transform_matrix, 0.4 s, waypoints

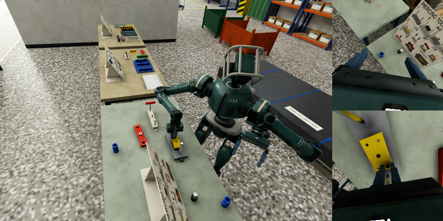R 405 -162 77, 1 0 -100, 82 -58 1, 16. L 442 303 343, 66 12 -75, 18 -98 0, 104. Base. Camera 1081 326 1024, -58 -49 -65, -69 73 6
right matrix: 0.575 0.818 0.008 0.405 0.818 -0.575 -0.004 -0.162 0.001 0.009 -1.000 0.077; gripper: 0.016
left matrix: 0.733 0.180 0.655 0.442 0.136 -0.984 0.118 0.303 0.666 0.003 -0.746 0.343; gripper: 0.104
base: 0.000 0.000 0.000

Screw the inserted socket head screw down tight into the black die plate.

right matrix: -0.251 0.968 0.007 0.406 0.968 0.251 -0.001 -0.162 -0.003 0.007 -1.000 0.077
